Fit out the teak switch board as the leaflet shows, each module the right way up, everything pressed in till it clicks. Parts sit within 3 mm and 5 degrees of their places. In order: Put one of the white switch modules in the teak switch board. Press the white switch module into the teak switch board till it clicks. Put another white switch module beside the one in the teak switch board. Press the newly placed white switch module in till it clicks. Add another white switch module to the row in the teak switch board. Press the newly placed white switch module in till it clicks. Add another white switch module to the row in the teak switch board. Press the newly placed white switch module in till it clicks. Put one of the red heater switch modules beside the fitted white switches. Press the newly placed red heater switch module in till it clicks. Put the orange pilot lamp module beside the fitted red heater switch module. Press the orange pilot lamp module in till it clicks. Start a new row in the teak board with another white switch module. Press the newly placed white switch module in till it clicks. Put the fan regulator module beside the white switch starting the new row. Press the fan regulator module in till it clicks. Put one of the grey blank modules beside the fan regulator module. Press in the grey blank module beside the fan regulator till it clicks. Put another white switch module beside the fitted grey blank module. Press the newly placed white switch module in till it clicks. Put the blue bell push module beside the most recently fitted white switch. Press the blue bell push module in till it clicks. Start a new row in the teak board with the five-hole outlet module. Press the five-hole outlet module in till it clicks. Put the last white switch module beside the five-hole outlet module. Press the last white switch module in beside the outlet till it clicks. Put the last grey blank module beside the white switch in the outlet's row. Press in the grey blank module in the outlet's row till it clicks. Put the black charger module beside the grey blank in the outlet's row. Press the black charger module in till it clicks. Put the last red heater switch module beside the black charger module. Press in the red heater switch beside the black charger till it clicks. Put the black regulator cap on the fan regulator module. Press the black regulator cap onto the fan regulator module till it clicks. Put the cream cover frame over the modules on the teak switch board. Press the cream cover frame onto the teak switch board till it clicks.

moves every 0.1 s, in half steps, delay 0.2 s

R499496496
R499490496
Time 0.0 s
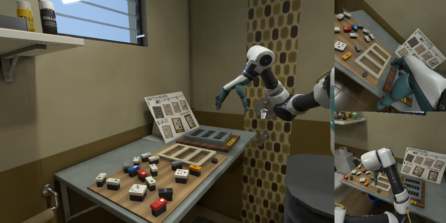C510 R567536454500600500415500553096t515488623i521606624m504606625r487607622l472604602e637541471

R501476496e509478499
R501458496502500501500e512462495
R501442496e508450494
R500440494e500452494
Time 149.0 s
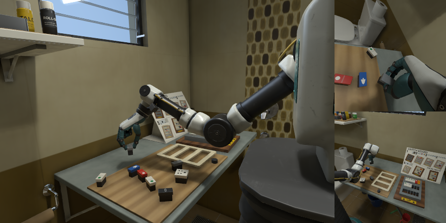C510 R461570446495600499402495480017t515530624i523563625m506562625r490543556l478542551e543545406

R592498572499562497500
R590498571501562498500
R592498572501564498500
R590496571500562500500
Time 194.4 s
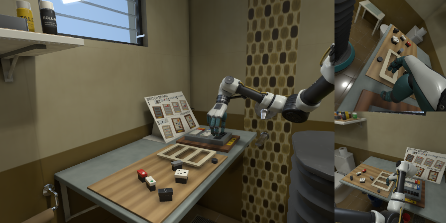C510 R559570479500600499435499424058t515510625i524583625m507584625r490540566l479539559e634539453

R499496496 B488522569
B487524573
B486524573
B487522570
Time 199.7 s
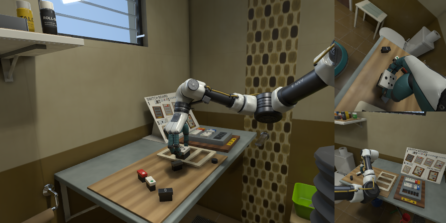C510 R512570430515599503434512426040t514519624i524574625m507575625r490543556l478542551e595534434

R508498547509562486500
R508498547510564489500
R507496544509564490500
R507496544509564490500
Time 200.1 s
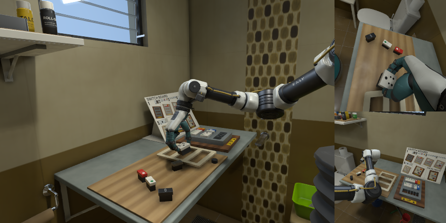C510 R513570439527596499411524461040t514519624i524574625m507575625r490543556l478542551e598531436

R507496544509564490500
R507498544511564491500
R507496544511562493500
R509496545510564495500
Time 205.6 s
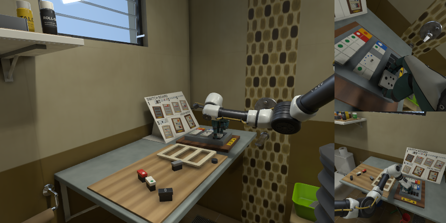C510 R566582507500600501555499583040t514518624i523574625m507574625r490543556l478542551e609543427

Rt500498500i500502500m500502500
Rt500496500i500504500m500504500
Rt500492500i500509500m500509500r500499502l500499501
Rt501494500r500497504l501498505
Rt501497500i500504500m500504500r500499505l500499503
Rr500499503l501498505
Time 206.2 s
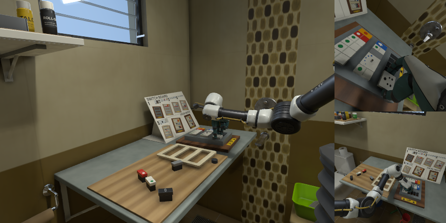C510 R566582508500600502555499583055t514511625i523581626m507581625r490542557l478542552e609543427

Rr500500502l500500503
Rr500500502
R501486496r500500502l500500502
R501468496t500501500r500500502
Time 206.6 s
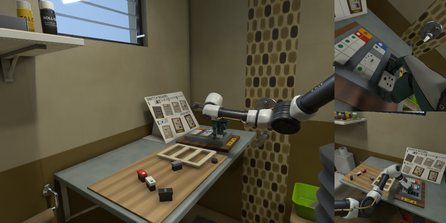C510 R566582508500600502555499583058t515510624i523583626m507584625r490541561l478540557e609543427

R494460486r500500502
R479470466498500499500r500500502l501500501
R472488455r500500502
R476498463498500499500l501499501
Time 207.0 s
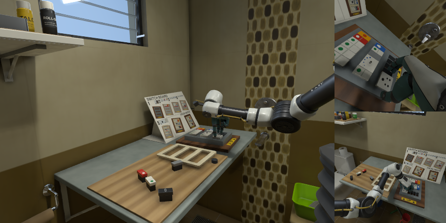C510 R566578507500600502555499583058t515510624i523583626m507584625r490541564l478540559e610542428

R486506479r500499501
R495512490
R499518496
R503518497
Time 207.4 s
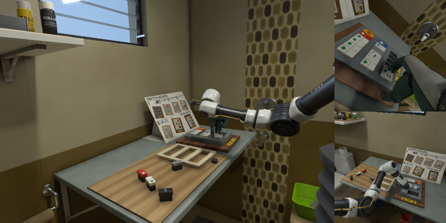C510 R561578500500600501555499583058t515510624i523583626m507584625r490540566l479539560e607544425

R503518497
R501522496
R501528496i501501500
R501532496
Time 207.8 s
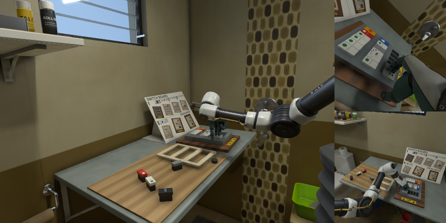C510 R561580500500600502555498583057t515510624i523583625m507583625r490540566l479539560e607545424

R501532496
hold
R499532496i501503501m499503502
hold
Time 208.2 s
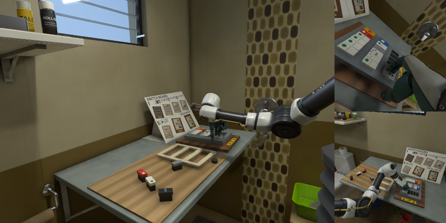C510 R561581500501600504555496583056t515510624i523581625m507582624r490540566l479539560e606546424

Ri501504501
R500528494i502505501m500504503
R500508494m500505503
R500482494489498503500
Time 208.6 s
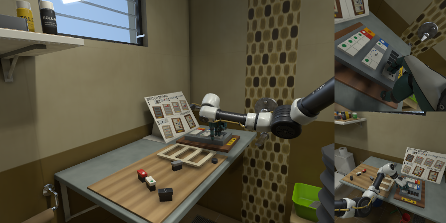C510 R561581500501600505555495583056t515510624i523581625m506581624r490540566l479539560e606546424

R495450490491494501500i501504500
R486422479497486501500i499499500
R465432453499466502500i499497500m500498499
R447466430499448502500m500497498
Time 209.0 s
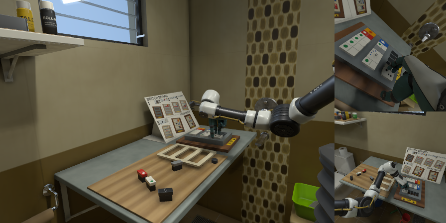C510 R560576500501600500553499585060t515510624i525586626m506586627r490540566l479539560e607545425

R436492418500438500500
R434496420500436500500
R433498422500436500500
R434498420500436500500
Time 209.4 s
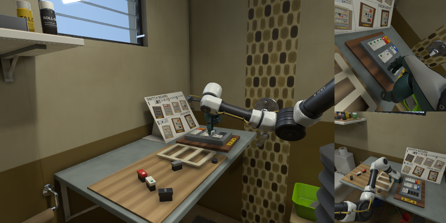C510 R548570484500600501515499599057t515510624i524583626m506583625r490540566l479539560e610549421

R434498420500436500500
R434496420501436503500
R432496419501436503500
R434498420499436502500
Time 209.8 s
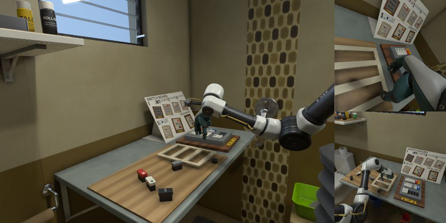C510 R536570471501600502476499597057t515510624i524583626m506583625r490540566l479539560e609554415

R434498420500436500500
R435496420499436502500
R434496420501436503500
R434496420501436503500
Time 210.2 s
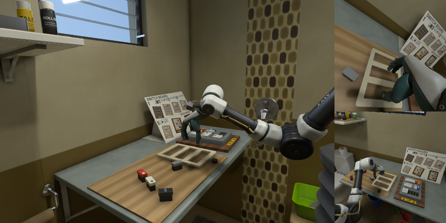C510 R521570453499600502432498573057t515510624i524583626m506583625r490540566l479539560e603559406

R435498420499436502500
R434496420499436502500
R435496420499436502500
R435496420499436502500
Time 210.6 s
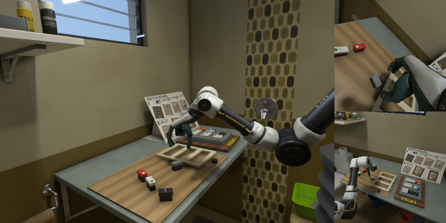C510 R507570437497600501407497537057t515510624i524583626m506583625r490540566l479539560e595560398

R435498420499436502500
R434496420499436502500
R434496420499436502500
R439496423499438502500
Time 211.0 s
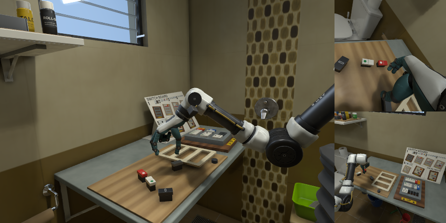C510 R494570421496600500400496493057t515510624i524583626m506583625r490540566l479539560e583556392

R449496435499450502500
R463494452499464502500
R481496475499480502500
R495496490
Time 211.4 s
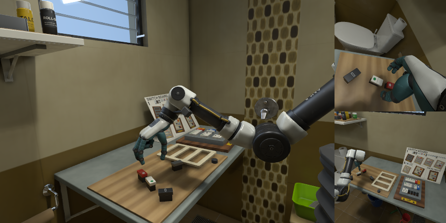C510 R483570408496600498409496459057t515510624i524583626m506583625r490540566l479539560e572550388

hold
hold
hold
R501518498502500501500t500504500i500497499m500495500
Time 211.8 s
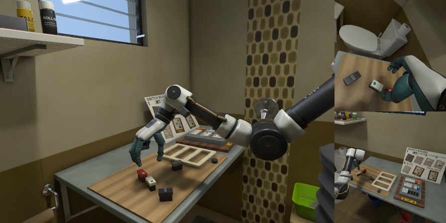C510 R482570407496600497411495456057t515511624i524583626m506583625r490540566l479539560e571549388

R503540499
R503552497t500504500i500495500m500495500
R503546499500500500500t500504500i500495500m500497500
R501538498t500505500i500497500l500500499
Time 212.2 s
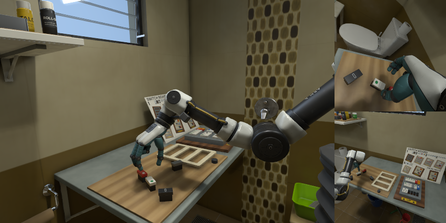C510 R483575407496600498411495455050t515514625i524580625m506579625r490540566l479539560e572550387

R503536499t501517497i499492499m500491498r500501498l500500498
R501528496t500505500i500497500m500497500r500501500l500501500
R501524496t500496500i500501500m500502500r500500501l500500501
R501518498
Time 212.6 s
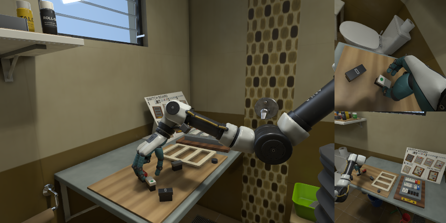C510 R483584408496600498411495455032t515525623i523573625m506572624r490540565l479539559e574552387

R503516499
hold
hold
hold
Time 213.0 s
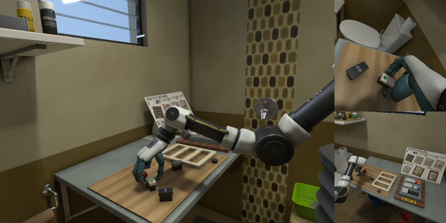C510 R483588407496600498411495455043t515518624i524576625m506576625r490540566l479539560e575552386

R501498496t500506500i500495500m500495500
Rt500512500i500489500m500489500
Rt500511500i500489500m500489500
Rt500510500i500489500m500489500
Rt500501500i500499500m500499500
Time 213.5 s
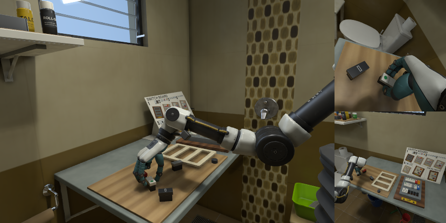C510 R483588407496600498411495455023t515528624i524566625m506567625r490540566l479539560e575553386

Rt501508497i499497498m500497498r500500498l500501498
Rt502517494i499494497m500494496r500500497l501500497
Rt502519494i499491498m500492497r500500497l501500497
Ri499490497m499492497r500500497l501501497
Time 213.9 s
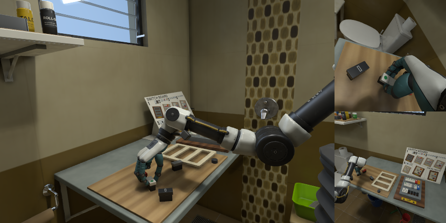C510 R483588407496600498411495455018t515531623i524564625m506564624r490540564l479539558e575553386

Rm499491497r500500497l501500497
Rt501518494i498490497r500500497l500500498
Rr500500497l500500498
hold
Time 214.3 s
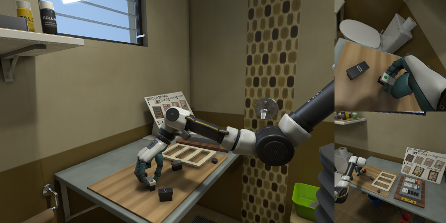C510 R483588407496600498411495455017t515531624i524563625m506564624r490540561l479539555e575553386

Rr500501497l500501498
hold
hold
R503492497r499501499l500501499
R503474497
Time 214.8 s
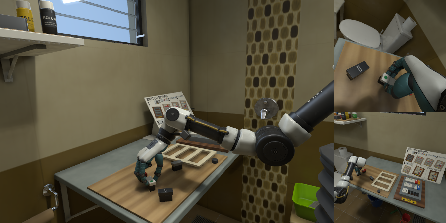C510 R483588407496600498411495455017t515531624i523564625m506564624r490541557l479540552e575553386

R503452499
R502424501r500502499
R506410506500506500500
R526424530500522500500
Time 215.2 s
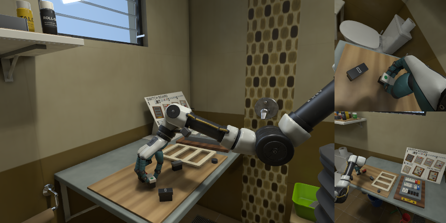C510 R483582407496600498411495455017t515531624i523564625m506564624r490542557l478541551e574552387

R549454556501540498500
R568482575501554498500
R572492582500560500500
R572496582500560500500
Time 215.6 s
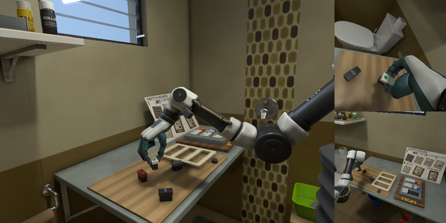C510 R489570415496600499404496473017t515531624i523564625m506564624r490543556l478541551e580554392

R572496582500560500500
R572496582500560500500
R572498582500560500500
R572498582501560498500
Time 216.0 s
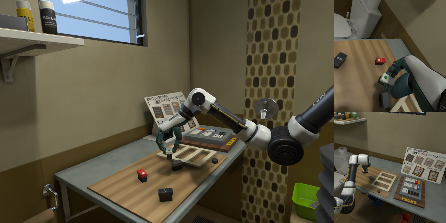C510 R504570433495600501401495515017t515531624i523564625m506564624r490543556l478541551e595559401

R572498582501560498500
R572496582501562498500
R572496582502562501500
R572496582502560501500
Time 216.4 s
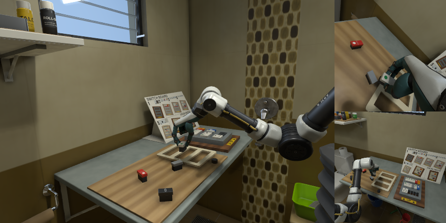C510 R516570448496600502413496549017t515531624i523564625m506564624r490543556l478541551e605558407

R573496585501560498500
R572496584501560498500
R572496584500562500500
R572498582500562500500
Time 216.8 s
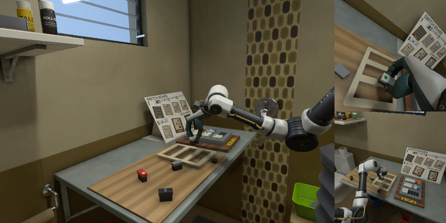C510 R532570467498600503445496583017t515531624i523564625m506564624r490543556l478541551e617553419

R572496584503562499500
R572496584503560499500
R572496582501560498500
R572494582500560500500
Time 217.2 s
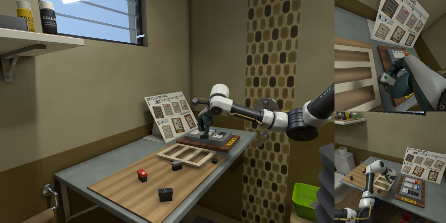C510 R545570482499600504479496598017t515531624i523564625m506564624r490543556l478541551e621548424

R570496582500560500500
R570496584501560498500
R567496578501558498500
R557496565503548499500
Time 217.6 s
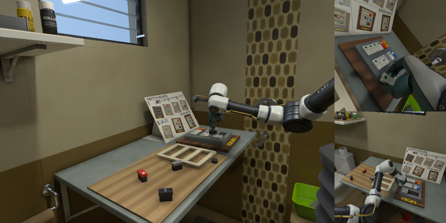C510 R561570502501600504526496597017t515531624i523564625m506564624r490543556l478541551e618541430

R542496545503534499500
R522496522503518499500
hold
R501498496500502500500
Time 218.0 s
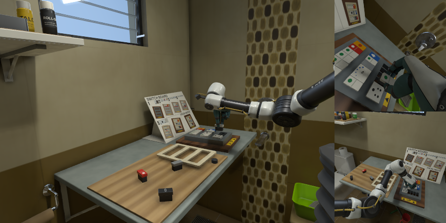C510 R571570514503600503554496584017t515531624i523563625m506564624r490543556l478541551e611537432

R501496496500500500500
hold
R499506497
R499526496502500501500
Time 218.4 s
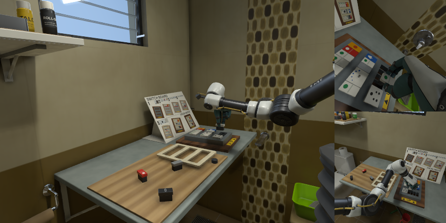C510 R571570515503600504555495583017t515531624i523563625m506564624r490543556l478541551e611537432

R500540494504500501500
R502536494
R501522496
hold
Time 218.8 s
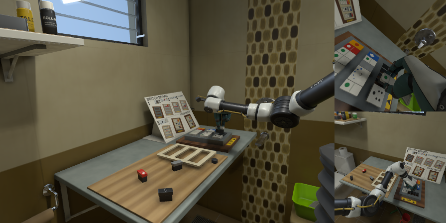C510 R571575515503600505555495583017t515531624i523563625m506564624r490543556l478541551e611539431

hold
hold
R501496498
R501496498498500499500
R501500498
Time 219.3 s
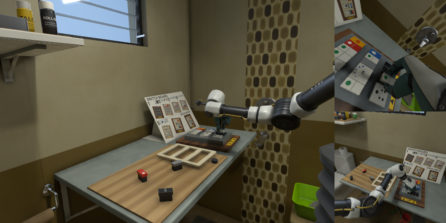C510 R571578514502600505555494584017t515531624i523563625m506564624r490543556l478541551e611540430

R501504498
R501508498t500518494i499490497
R501510496
R503506497
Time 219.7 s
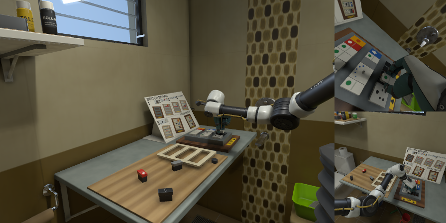C510 R571579515503600504555495584017t515531624i523563625m506564624r490543556l478541551e609540430

hold
hold
Rt501509498i500495499m500496499
R501496496t500501500i500500501m500499500
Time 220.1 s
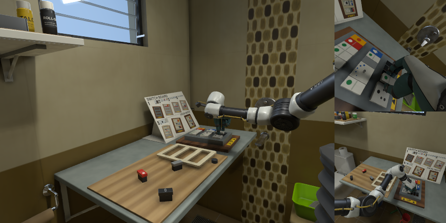C510 R571580515503600505555495584017t514531623i523563625m506564625r490543556l478541551e609540430

Rt500498500i500502500m500502500
R501494498t500496500i500504500m500504500
R501478496t500493500i500507499m500507500r500499502l500499502
R503460499t500492500i500506500r500497503l500499504
